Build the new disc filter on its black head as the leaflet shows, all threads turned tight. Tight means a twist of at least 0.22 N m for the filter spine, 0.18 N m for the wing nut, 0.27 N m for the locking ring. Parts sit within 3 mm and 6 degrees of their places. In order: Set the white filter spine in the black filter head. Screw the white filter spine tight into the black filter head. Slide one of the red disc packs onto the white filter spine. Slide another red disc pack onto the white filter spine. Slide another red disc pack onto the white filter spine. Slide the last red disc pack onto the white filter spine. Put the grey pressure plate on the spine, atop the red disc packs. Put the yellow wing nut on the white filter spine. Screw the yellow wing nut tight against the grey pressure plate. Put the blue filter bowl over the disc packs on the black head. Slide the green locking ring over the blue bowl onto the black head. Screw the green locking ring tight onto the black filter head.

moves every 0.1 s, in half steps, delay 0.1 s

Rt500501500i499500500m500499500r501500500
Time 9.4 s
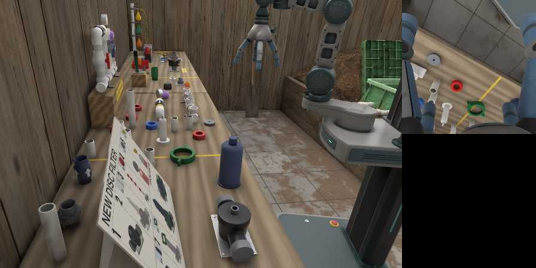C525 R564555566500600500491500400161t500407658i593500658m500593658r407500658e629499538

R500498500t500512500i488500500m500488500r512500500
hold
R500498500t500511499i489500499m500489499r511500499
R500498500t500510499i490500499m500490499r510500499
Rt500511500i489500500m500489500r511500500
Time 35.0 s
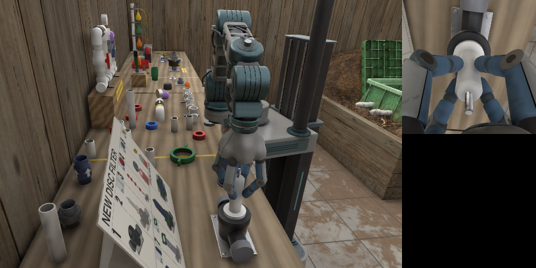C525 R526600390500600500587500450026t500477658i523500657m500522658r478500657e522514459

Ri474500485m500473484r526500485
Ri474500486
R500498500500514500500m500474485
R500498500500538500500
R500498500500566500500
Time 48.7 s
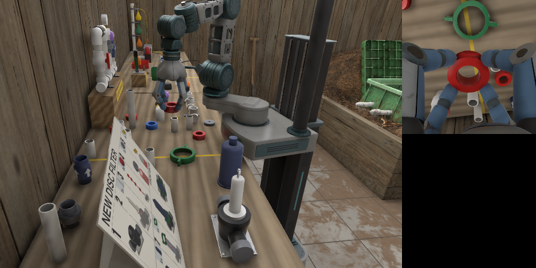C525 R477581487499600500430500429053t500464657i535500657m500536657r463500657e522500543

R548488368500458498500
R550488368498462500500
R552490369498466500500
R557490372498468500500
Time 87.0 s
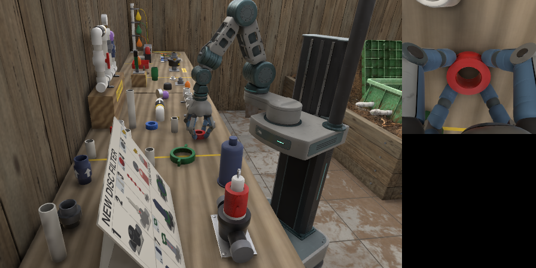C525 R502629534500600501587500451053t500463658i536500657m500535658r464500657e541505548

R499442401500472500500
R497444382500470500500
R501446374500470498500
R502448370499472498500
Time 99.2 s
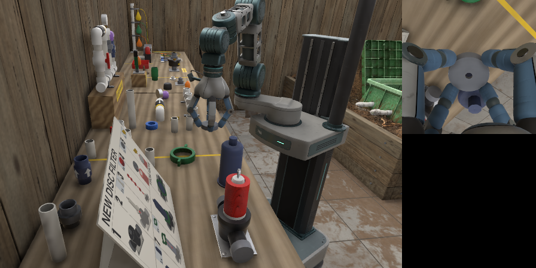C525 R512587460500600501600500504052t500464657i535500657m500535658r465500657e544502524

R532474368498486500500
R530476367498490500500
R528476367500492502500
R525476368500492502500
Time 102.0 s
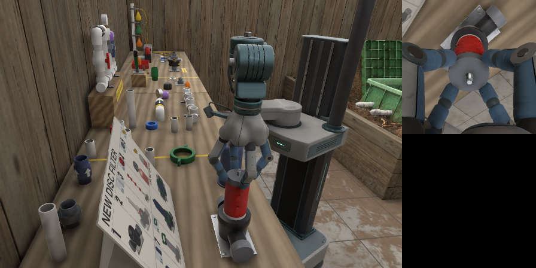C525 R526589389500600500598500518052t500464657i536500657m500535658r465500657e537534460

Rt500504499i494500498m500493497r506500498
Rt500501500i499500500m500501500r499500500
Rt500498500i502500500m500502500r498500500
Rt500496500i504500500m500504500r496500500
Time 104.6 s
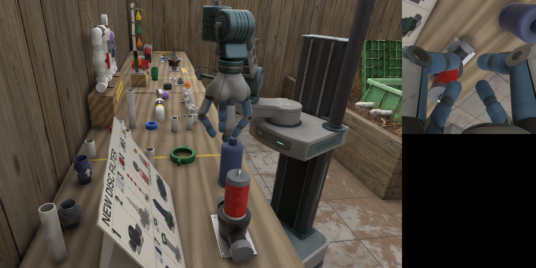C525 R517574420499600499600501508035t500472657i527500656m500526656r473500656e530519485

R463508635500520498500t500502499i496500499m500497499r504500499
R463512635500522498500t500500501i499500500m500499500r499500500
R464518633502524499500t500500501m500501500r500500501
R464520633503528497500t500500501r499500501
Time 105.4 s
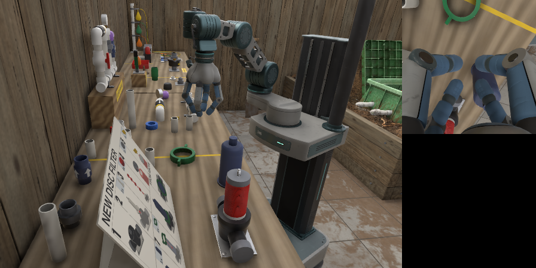C525 R502580475499600499596501472031t500475658i525500657m500525657r474500658e534524527

R465536627502552500500
R465536627501556504500
R469534614500554506500
R483522568501534504500
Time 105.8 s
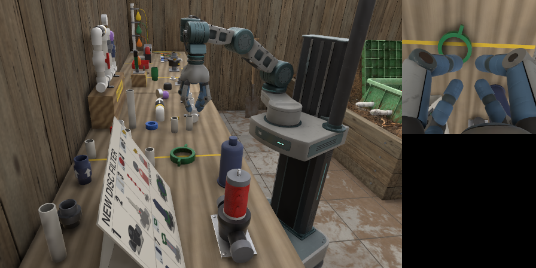C525 R495587501498600500580502439031t500475658i525500657m500525657r474500658e538532541

R495508521
R498500500
hold
hold
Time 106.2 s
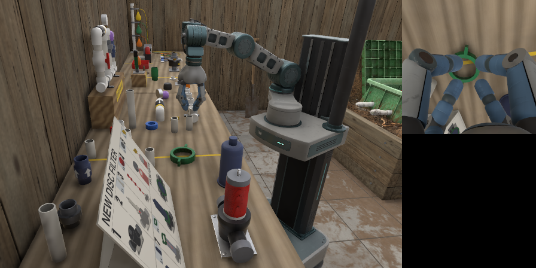C525 R493590510496600501570503428031t500475658i525500657m500525657r474500658e540535545

hold
R500500500498500500500
R498502501497504497500
R494502507494512492500
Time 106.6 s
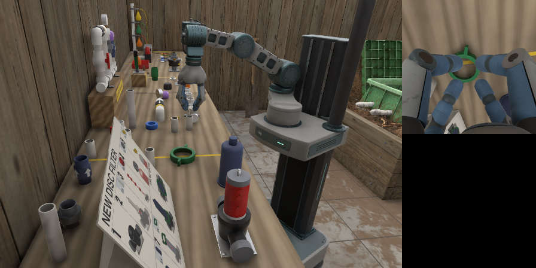C525 R493590510496600500569502428031t500475658i525500657m500525657r474500658e540535545

R489502512491520487500e495482521
R481504518487528484500e493476529
R472504522484534483500e491468535
R457506530479542484500e489462543
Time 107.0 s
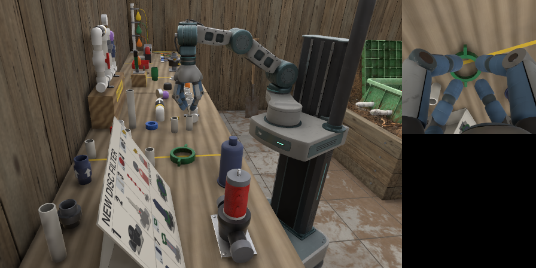C525 R490590513505600493557491418031t500475658i525500657m500525657r474500658e539532549

R444510541478550488500e493460546
R434516557481556493500
R427524574486560498500
R426532595491562504500
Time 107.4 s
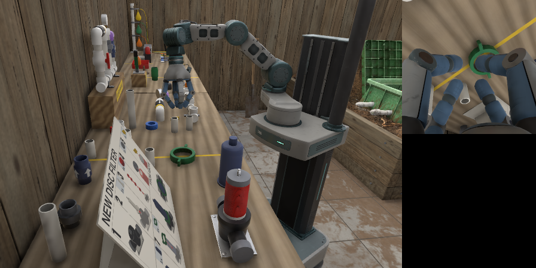C525 R478593522508597476523475406031t500475658i525500657m500525657r474500658e536525558

R433536617498562508500e519426530
R449542636506560510500e522404520
R466552657518558511500e524414512
R491550663524552510500e524448510
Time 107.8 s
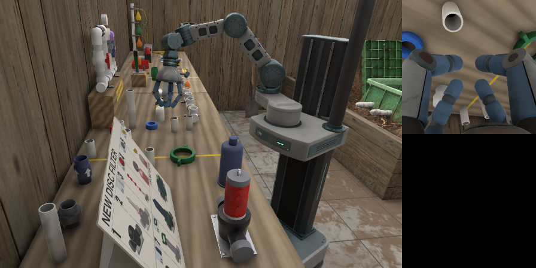C525 R465601545493597475483474405031t500475658i525500657m500525657r474500658e536518566

R512536639525542508500e519468505
R523530619526534504500e518474501
R529524598522526502500e513480497
R529516573518518501500e509486496
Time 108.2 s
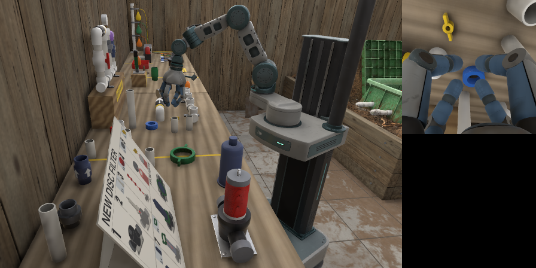C525 R468609573485599493458487410031t500475658i525500657m500525657r474500658e540510568

R520510544513510499500e507492496
hold
R501500504
R500500500502500500500
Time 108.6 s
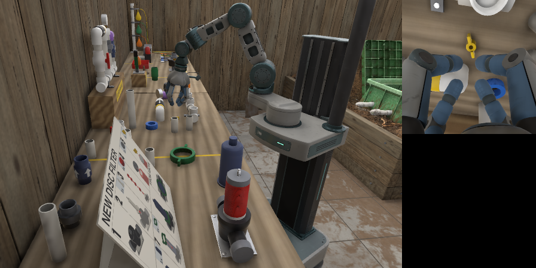C525 R471611582485599501452493412031t500475658i525500657m500525657r474500658e541508568

hold
hold
R500532498
R501564496
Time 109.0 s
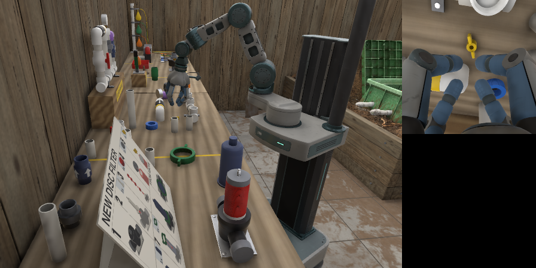C525 R471611582484599502452494412031t500475658i525500657m500525657r474500658e541508567

R500584498
R500584500t500506499i496500500m500495500r505500500
R500566500
R500544500t500506500i495500500m500495500r505500500
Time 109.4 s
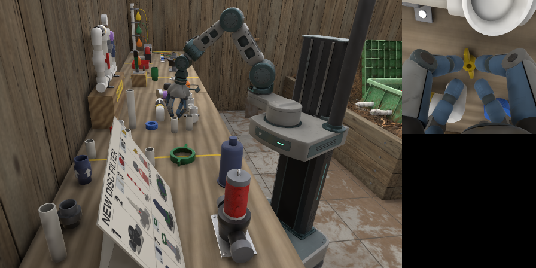C525 R471628582485599501452494412027t500478658i523500657m500524657r476500658e533513569

R502520499t500505500i495500500m500495500r505500500
R502508499t500505500i495500500m500495500r505500500
Rt500503500i495500500m500495500r505500500
Rt500501500i499500500m500499500r501500500
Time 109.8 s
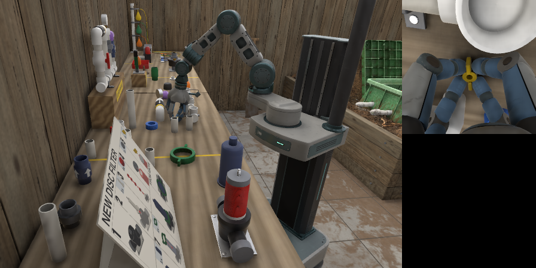C525 R471632581484599501452494412017t500483658i518500658m500519658r482500658e530515570

Rt500504498i495500497m500494497r505500497
Rt500507496i491500495m500489494r510500494
Rt500509495i488500494m500486493r513500493
Rr512500494
hold
R500500500500506500500
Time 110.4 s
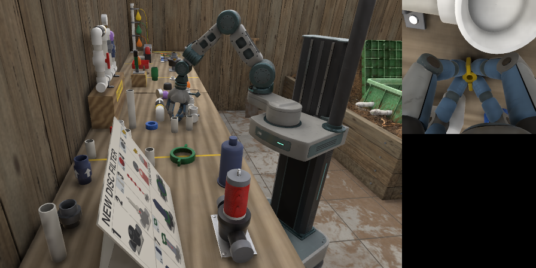C525 R471632581484599501452494412015t500485657i517500657m500518658r483500657e530515570

R500500500500518500500
R498500500500526500500
R499500498500532500500
R500500498500532500500
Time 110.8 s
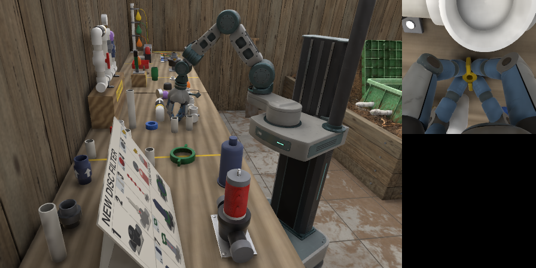C525 R471632581485599503443494418015t500485657i517500657m500518658r483500657e529515569

R502500500500528500500
R500500500500520500500t500504498i494500497m500493497r506500497
Rt500499500i499500500m500499500r499500500
Rt500498500i502500500m500502500r498500500
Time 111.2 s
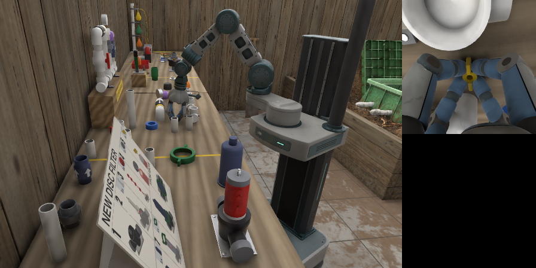C525 R471632581485599506428493430015t500484657i517500657m500518658r483500657e529515567

Rt500496500i504500500m500504500r496500500
hold
hold
Rt500498500
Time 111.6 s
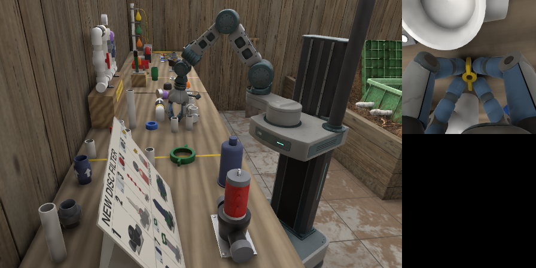C525 R471632581485599506428494431023t500480657i521500657m500522658r479500657e528515567

hold
R500500500499500496500
R498502500495500486500t500499500m500499499
R496502499492500482500
R494502499491500479500
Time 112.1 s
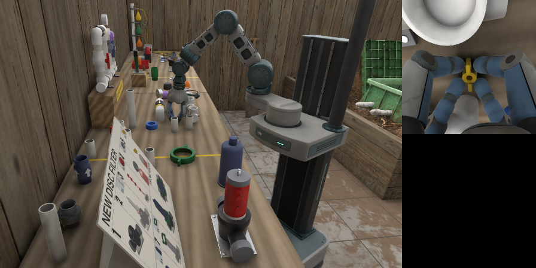C525 R471632581491600504428496431025t500478657i522500657m500522657r478500657e527516567

R498500500494500484500
hold
hold
hold
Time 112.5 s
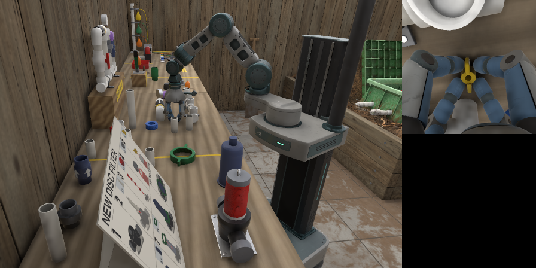C525 R471633581500600500427501431025t500478657i522500657m500522657r478500657e522518568

Rt500504500i496500500m500496500r504500500
hold
Rt500505500i496500500r504500500
Rt500505500i496500500m500496500r505500500
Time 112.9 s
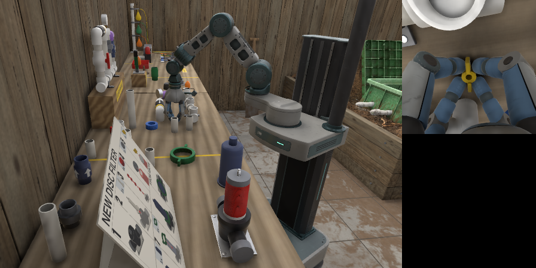C525 R471632581500600500427500431019t500481657i519500657m500519657r481500657e522518568

Rt500501500i499500500m500499500r501500500
Rt500503498i494500497m500494497r506500497
Rt500506496i490500494m500490494r510500494
Rt500507496i488500494m500488494r512500494
hold
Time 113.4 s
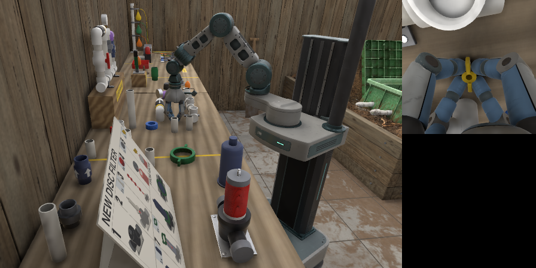C525 R471633581500600500427500431016t500483657i517500657m500518657r483500657e523518568

hold
R500466500
R501434496
R505420479500494500500
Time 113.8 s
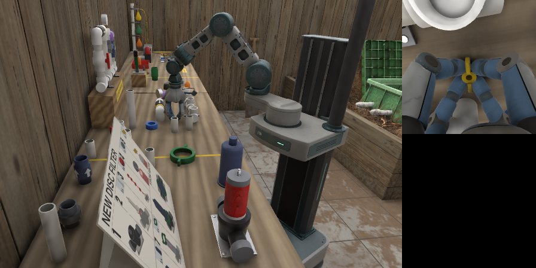C525 R471630581500600500427500431016t500483657i517500657m500517657r483500657e524517568

R513426456498486500500
R522434421498476500500e550466467
R532444392500468498500e552468460
R536458375500460498500
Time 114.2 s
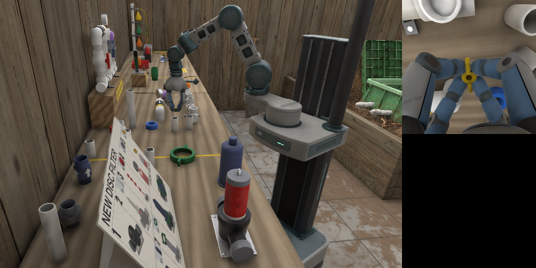C525 R473615572499600500434500425016t500483657i517500657m500517657r483500657e533510563

R537470371500456498500
R538478369498454500500
R538482367498452500500
R538484367499452498500
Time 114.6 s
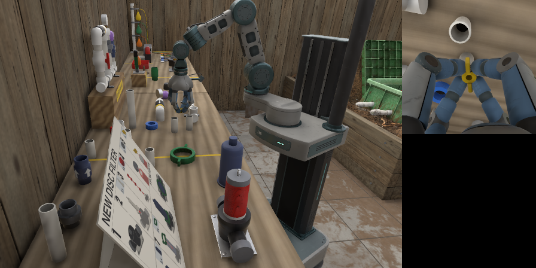C525 R481608546500600501459500409015t500483657i517500657m500517657r483500657e542504553

R538484367500452498500
R538484369500450500500
R538482369498450500500
R538478369499452498500
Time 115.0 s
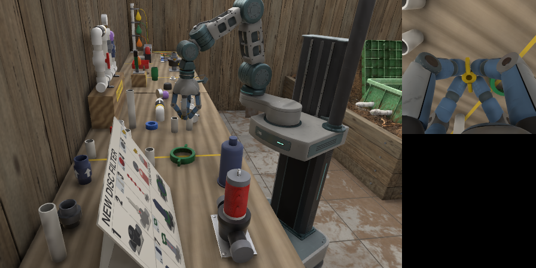C525 R489604519499600501494501400015t500483657i517500657m500517657r483500657e545502545

R538474369499454498500
R538472369500454500500
R537468371500456500500
R537466371498458500500
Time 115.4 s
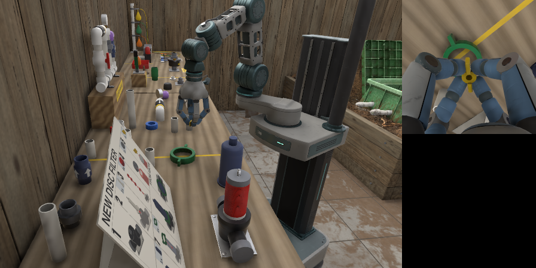C525 R497599492500600501527501404015t500483657i517500657m500517657r483500657e544502535

R537464373498460500500
R537464373498462500500
R537464373500466500500e484514426
R537464373500468500500
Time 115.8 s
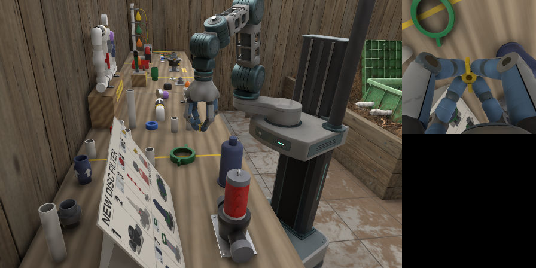C525 R504592465500600500554500416015t500483657i517500657m500517657r483500657e542502522

R537464373500472500500
R537464371498474500500
R537468371498474500500
R537468373498476500500
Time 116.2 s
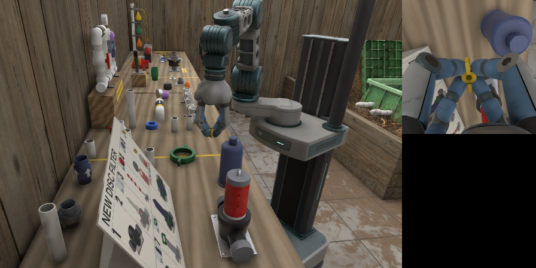C525 R512584438500600501571501429015t500483657i517500657m500517657r483500657e539506504

R537472371500478500500
R536474369500482500500
R537478371500484500500
R535486381498488500500e508546388
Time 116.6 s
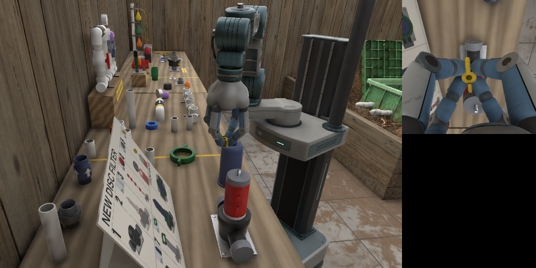C525 R520578412500600501581500441015t500483657i517500657m500517657r483500657e539511481

R531496396498492500500e510540404
R518510430498496501500e513528433
R510520461e515512467
R503516488
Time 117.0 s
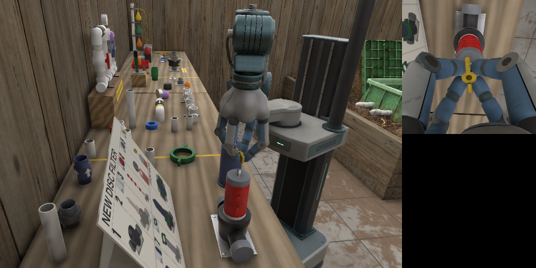C525 R526577391500600501585500447015t500483657i517500657m500517657r483500657e542519460

hold
R498502500500500500500
hold
hold
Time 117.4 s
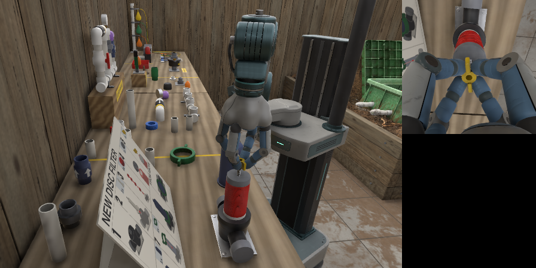C525 R526579389500600500585500447015t500483657i517500657m500517657r483500657e543520459

R499510504
R499520506
R499526504
R502526500
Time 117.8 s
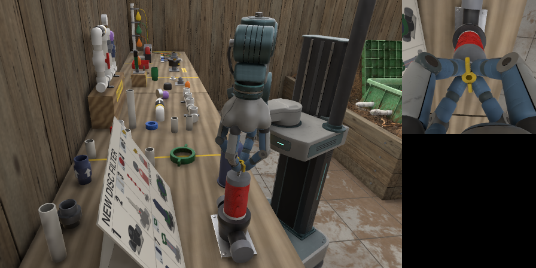C525 R526581389500600500585500447015t500483657i517500657m500517657r483500657e542520459

R500518500
hold
hold
hold
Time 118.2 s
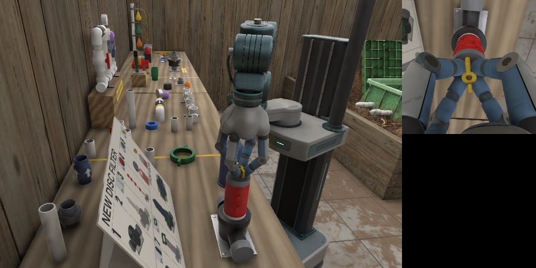C525 R526585390500600500585500447015t500483657i517500657m500517657r483500657e542520460

R500500498500526500500
R500500498500556500500
R500500498500584500500
R500500498500602500500
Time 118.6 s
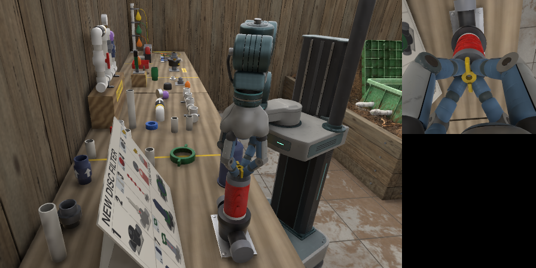C525 R526585390500600500569500427015t500483657i517500657m500517657r483500657e542520460

R500500498500612500500
R500500498500614500500
R500500498500614500500e500498498
R500502498500614500500
